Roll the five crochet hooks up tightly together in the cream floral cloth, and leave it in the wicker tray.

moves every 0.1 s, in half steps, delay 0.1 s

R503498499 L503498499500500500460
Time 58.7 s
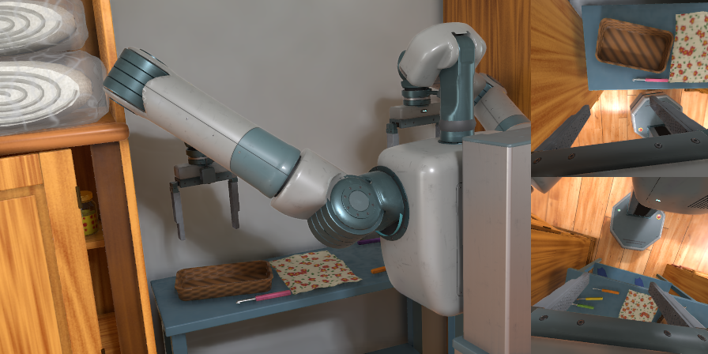C513 R590584595500600500409500458128e649544648 L460608588500600500591500542128e446510510

L506494496500500500460
L512490494501502498460
L520480490502502496460
L530466483503502493464
L541448480508500493500
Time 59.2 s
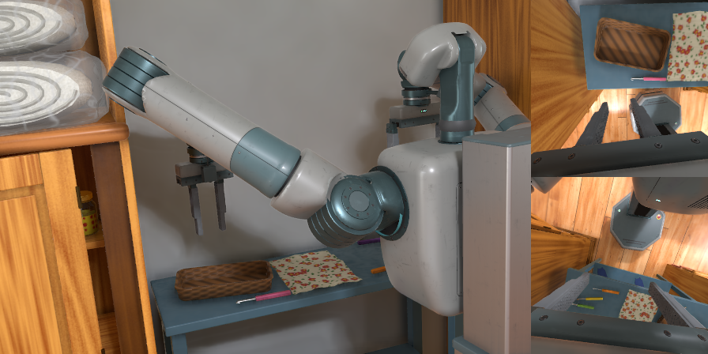C513 R590584595500600500409500458128e649544648 L462606588501600501591498541040e446510509

L548428474514498493500
L550410469523494498500
L550398464530490501500
L549396462538486505500
L546402460539484507500
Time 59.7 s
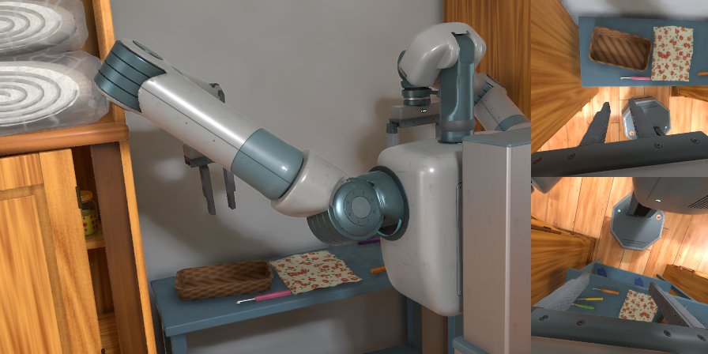C513 R590584595500600500409500458128e649544648 L471591582503599515590491543040e447507494

R501500498 L541418464537484507500
L535434468531488506500
L529452476524490505500
L522466482516494503500
L514480489511496501500
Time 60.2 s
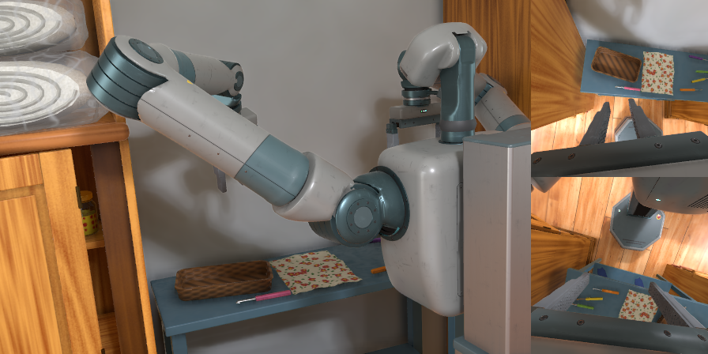C513 R590584595500600500409500458128e649544648 L477577576497593536586484548040e451507472

L510490494
hold
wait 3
L503496499
L505494498
hold
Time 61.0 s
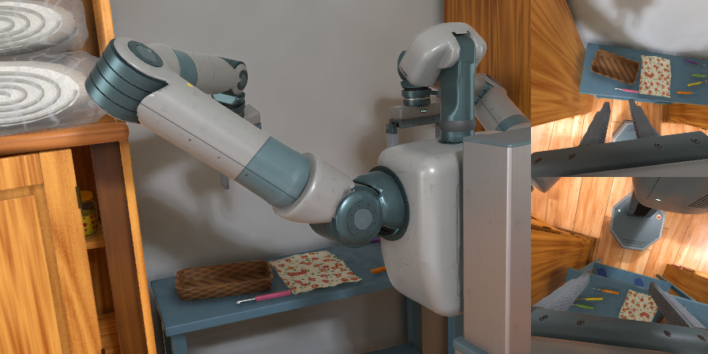C513 R590584595500600500409500458128e649544648 L479575575496591540585482549040e451507468

hold
hold
hold
B505502502
B516505507
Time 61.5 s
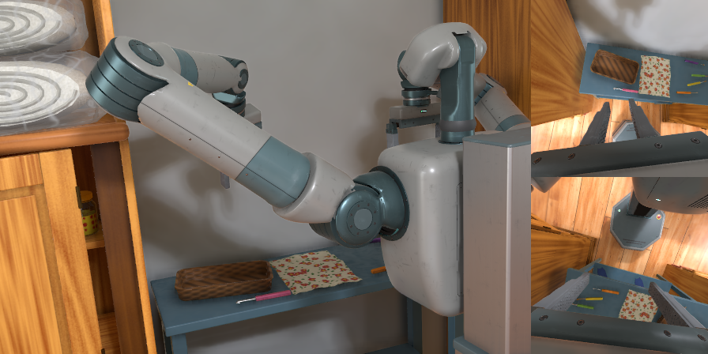C513 R590584595500600500409500458128e649544648 L479574575496591540585482549040e452507468

B528509512
B534511515
L494504504 B531510513
B519506508
hold
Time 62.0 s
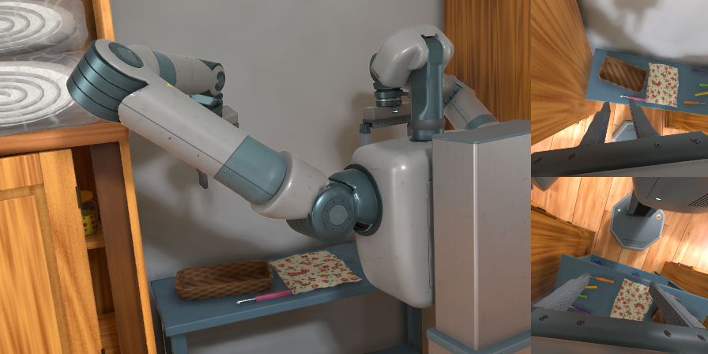C513 R574585607501600499411500454128e634544661 L465575582495592539583482553040e444507473

hold
hold
R501500503
hold
hold
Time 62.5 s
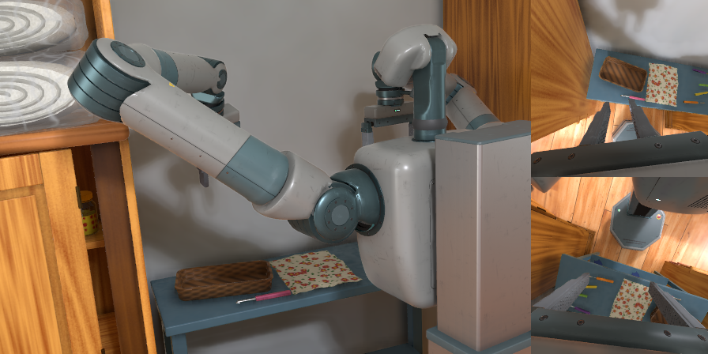C513 R576584605500600500411500454128e633544662 L467574580494591540583482553040e443507473

hold
hold
hold
hold
hold
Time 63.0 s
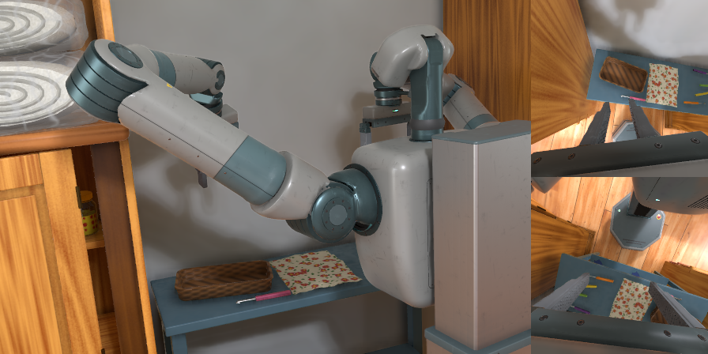C513 R575584605500600500411500454128e632544662 L466574580494591540583482553040e443507473

hold
hold
hold
R504494497 L504492497
R503486499e500490500 L503486499e500486504
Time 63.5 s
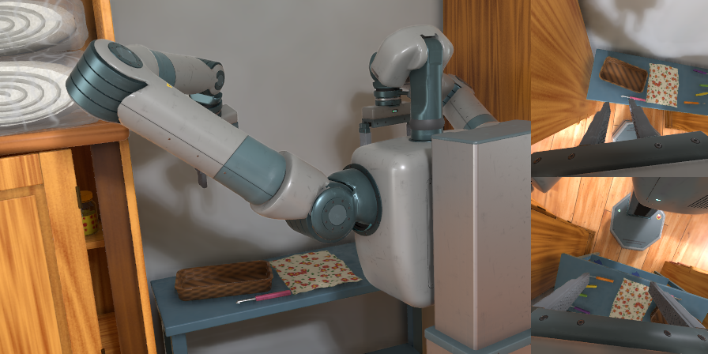C513 R575584606500600500411500454128e632544662 L466574580494591540583482553040e443507473

R503474499e500478500 L503474499e500474504
R503464499e499466502 L503464499e498462504
R503454499e499458502 L504454497e498452504
R503444499e499450502 L503444499e498446504
R501436498e500442500 L503434499e501440503
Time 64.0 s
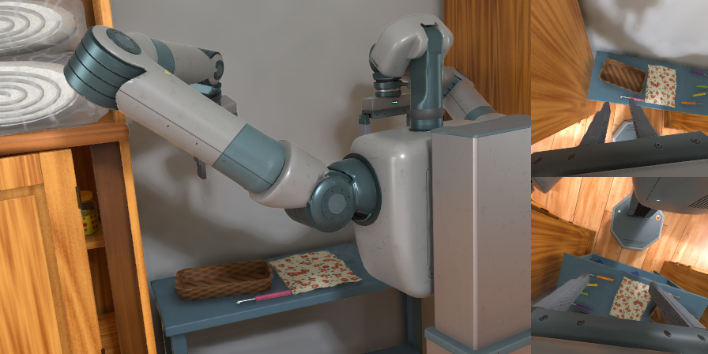C513 R575578606500600500411500454128e632539662 L466568581494591540583482553040e443502473

R501432498e500440500 L501430498e503440504
R503434499e500440500 L501432498e504440502
R504438497e500444500 L504438497e501442503
R504442497e500446500 L504442497e500442504
R503442499e500446500 L504442497e500442504
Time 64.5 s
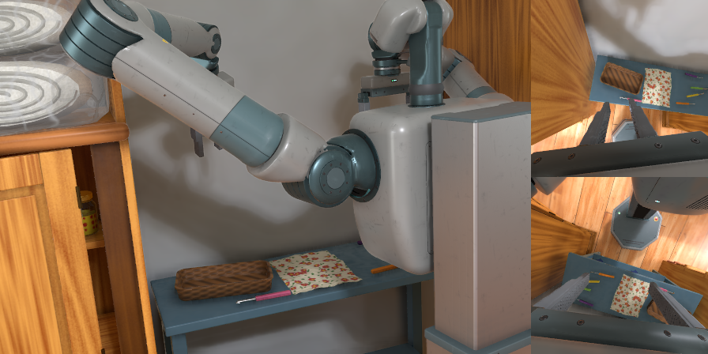C513 R575565606500600500411500454128e632526661 L466555581494591540583482553040e443490473

R503444499e499448502 L503444499e500442504
R503444499e500448500 L503442499e500442504
R503446499e499450502 L503444499e500444504
R503446499e499450502 L503446499e498446504
R503444499e500448500 L504444497e498444504
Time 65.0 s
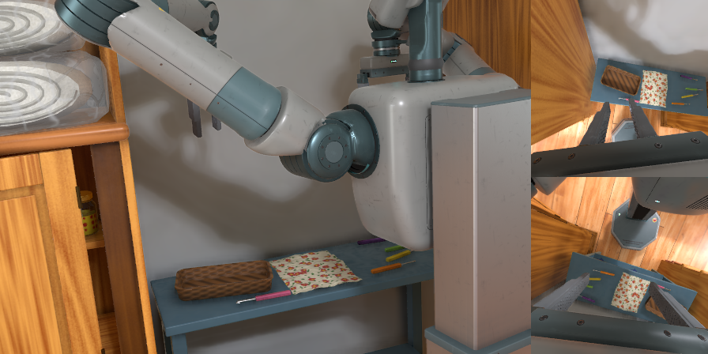C513 R575554606500600500411500454128e632515661 L466543581494591540583482553040e443479473

R503440499e500446500 L504440497e500442504
R504442497e500446500 L504440497e500442504
R504444497e500448500 L503444499e500444504
R504448497e500450500 L503446499e500446504
R503446499e500450500 L503446499e500446504
